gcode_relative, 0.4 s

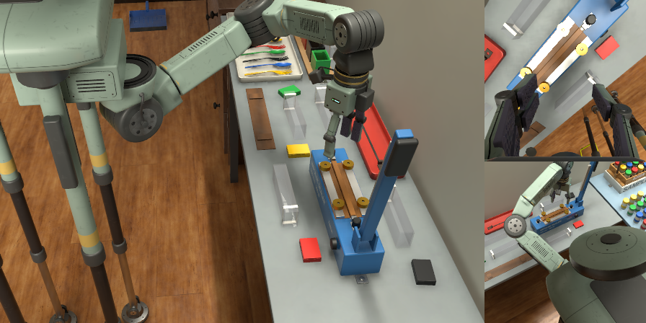R 657 -175 220, 0 0 -100, -73 -68 0, 70. Base. Camera 354 -1019 921, 9 75 -66, 99 -11 1

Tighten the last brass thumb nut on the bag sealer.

M2
